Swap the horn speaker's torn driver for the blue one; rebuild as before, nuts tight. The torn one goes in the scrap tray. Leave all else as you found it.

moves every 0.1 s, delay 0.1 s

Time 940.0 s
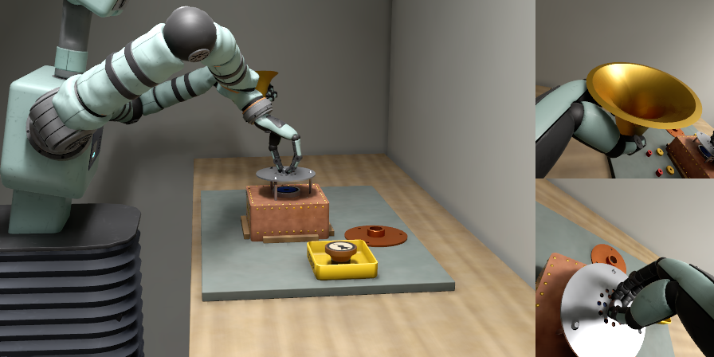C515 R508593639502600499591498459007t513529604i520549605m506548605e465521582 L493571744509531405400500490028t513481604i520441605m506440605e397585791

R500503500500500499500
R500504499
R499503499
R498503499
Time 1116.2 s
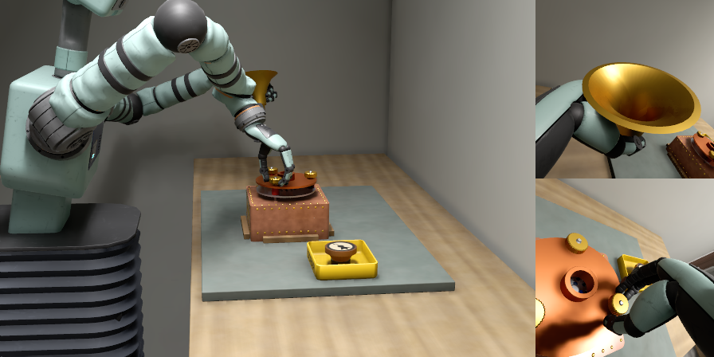C515 R502596627500600500589500454031t513518604i520561605m506561605e460517575 L493571744509531405400500490027t512481604i520442605m505440605e397585791

R499499498501444500500
R499499497501444500500
R500499497501445500500i500499500m500498500
R501498498501462500500t500504501i500495500m500495500
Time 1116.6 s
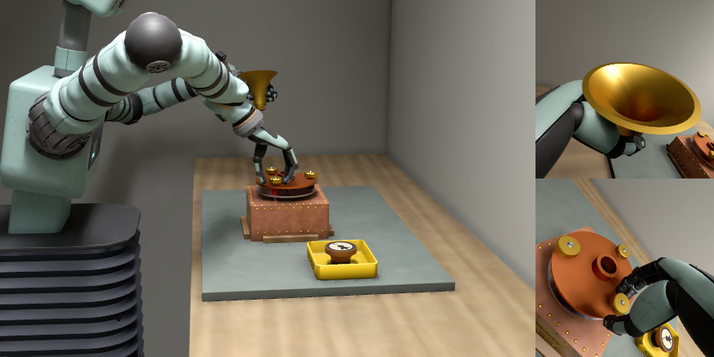C515 R502596627500600499592500538031t513518604i520561605m506561605e451524555 L493571744509531405400501490027t512481604i520442605m505440605e397585791

R501498499m500495500
Rt500504500i500494500m500495500
R499499500500502500500i500499499m500498499
R498499499500518500500t500507498i500497499m500497498
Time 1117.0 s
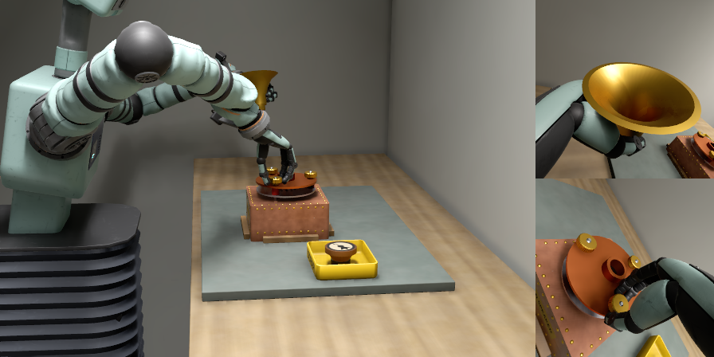C515 R502596627500600500587500549022t513521605i520556605m506556606e450526553 L493572744509531405400500490027t512481604i520442605m505440605e397585791

R498499498500540501500t501514496i499494498m499494497
R499499499500553500500t502519494i499491498m499490496
R500498500500557499500t502516494e523483547
R500498500500557499500t502517494i498490497m500490496
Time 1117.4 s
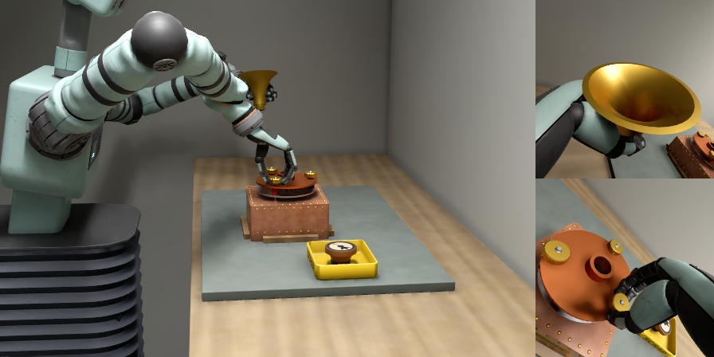C515 R502596627500600500598501480018t513525604i520555605m505556605e458520567 L493571744509531405400500490027t512481604i520442605m505440605e397585791

R500498499500557500500m500490497
R499498499500558500500
R499498499500558500500m500491497
R499498499500557500500
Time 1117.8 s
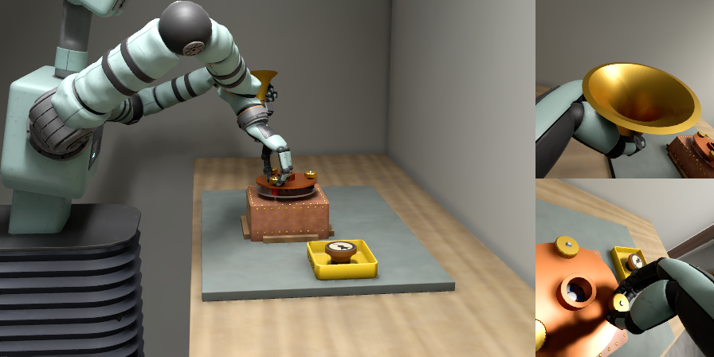C515 R503596627500600501547501412018t513524604i520555605m505555605e465519586 L493572744509531405400500490027t512481604i520442605m505440605e397585791

R499499499500556501500
R499499499500556501500 Lt502487497
R499498499500556500500
R498498499500556500500
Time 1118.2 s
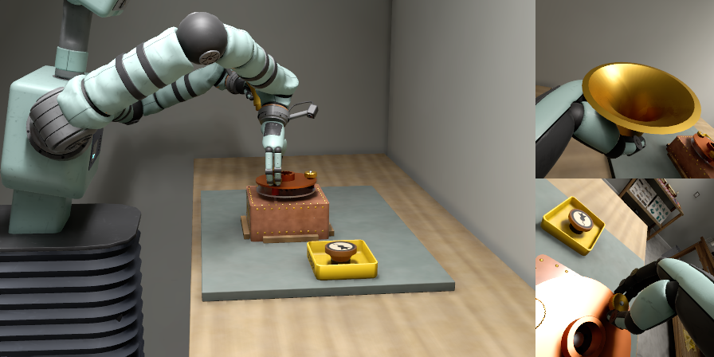C515 R503596627500600501463501407018t513524604i520555605m505555605e470525594 L493571744509531405400500490027t513481604i520442605m505440605e397585791

R498499499500556500500
R499499499500556500500
R499499498500556500500
R498499498500556500500
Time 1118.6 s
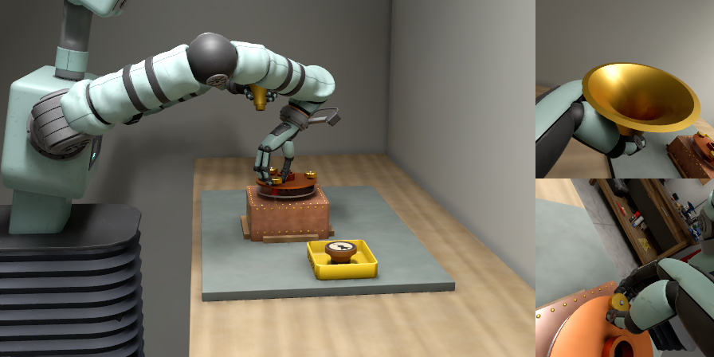C515 R503597627500600500405500469018t513524604i520555605m505555605e474535588 L493571744509531405400500490027t513481604i520442605m505440605e397585791

R498499498500557500500
R498499498500557500500
R498499498500557500500
R498499499501557500500
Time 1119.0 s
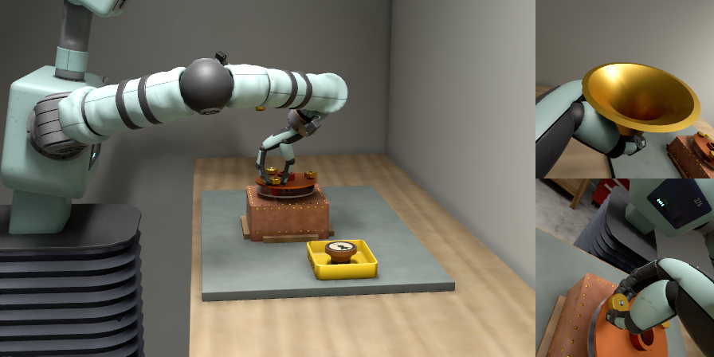C515 R503597627500600500415500552018t513524604i520555605m505555605e471544569 L493571744509531405400500490027t513481604i520442605m505440605e397585791

R498499499501557500500
R498499499500557500500e473497463
R498499499500557500500
R498499499500555499500
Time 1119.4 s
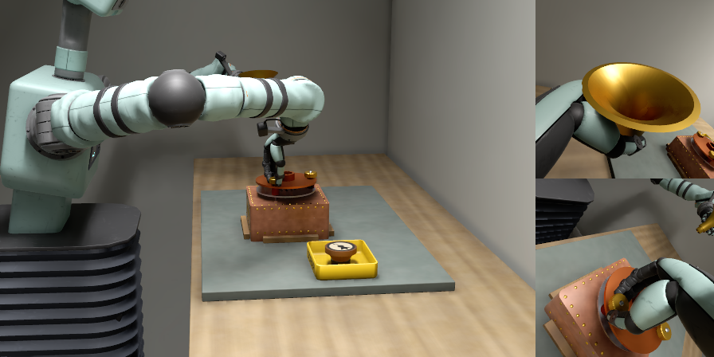C515 R503597627499600499486500599018t513524604i520555605m505555605e459543552 L493571744509531405400501490027t513481604i520442605m505440605e396585791

R498499499500553499500
R499498499501540499500
R499498500501518499500
R498498500500504499500
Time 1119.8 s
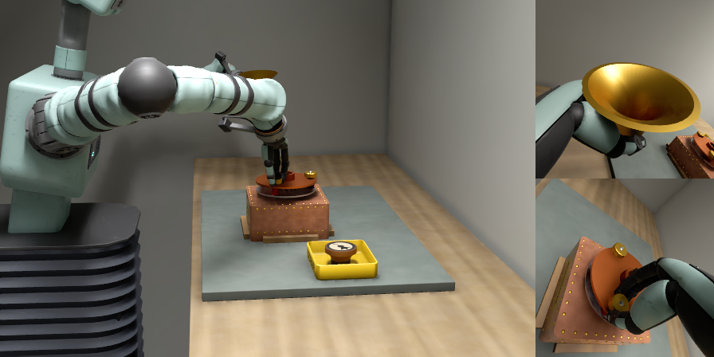C515 R502597627500600500541500591018t512524604i520555605m505555605e452539547 L493571744509531405400500490027t513481604i520442605m505440605e397585791

hold
hold
R499498499500500500500t501509498i500495499m500495499
R499499499500497500500t500501500i500500501m500499500
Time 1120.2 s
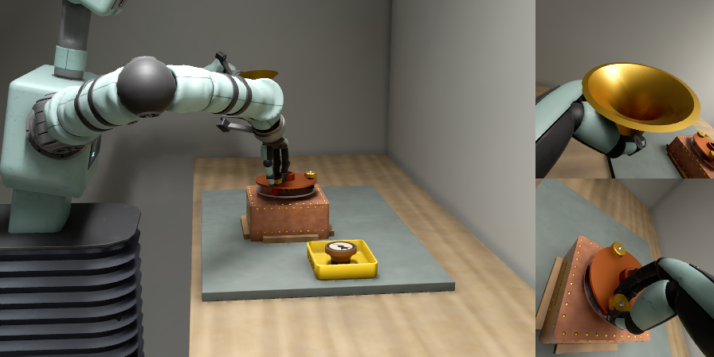C515 R502597627500600500542500591019t512524604i520555605m505555605e452539546 L493571744509531405400500490027t513481604i520442605m505440605e397585791

R499499499500479500500t500499500i500501500m500501500
R499499499499460500500t500499500i499502500m500502500
R499500499500449500500t500498499i500502499m500502499
R499500500500444500500t500497500i500502500m500504500
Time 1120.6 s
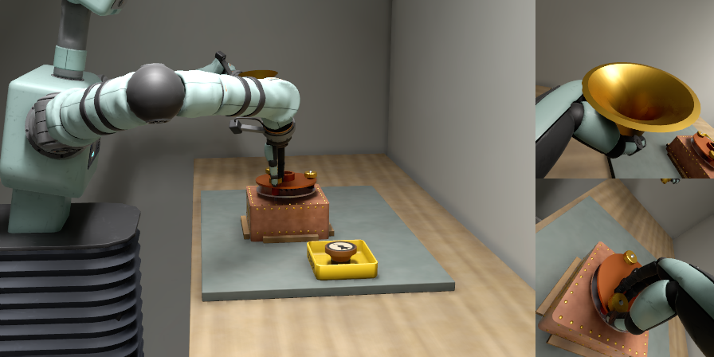C515 R503597626500600500492500600023t513522604i520558605m505557605e458543551 L493571744509531405400500490027t513481604i520442605m505440605e397585791

R499499500500443500500t500497500i500503500m500504500
R498499500500443500500i500502500
R498499500500443499500t500498500
R499499500499443499500
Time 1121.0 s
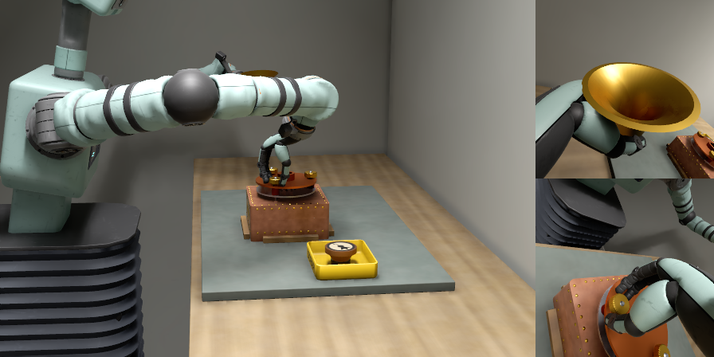C515 R503597627500600501418499558029t513520604i520560605m505561605e470544567 L493571744509531405400500490027t513481604i520442605m505440605e397585791

R499499500499443499500i500499500
R499499500499443499500
R499499500499442499500
R499498499498442499500
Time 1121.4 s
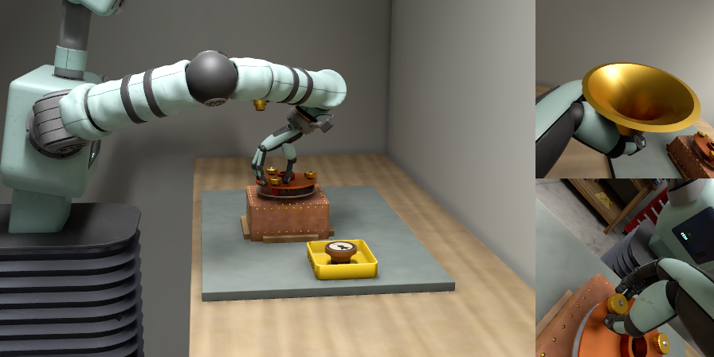C515 R503597627499600502403500475029t513519604i520560605m505561605e474537586 L493572744509531405400500490027t513481604i520442605m505440605e397585791

R499498498498443498500
R499499498499442498500i500501500
R499499497499442499500
R499498498499443499500t500499501
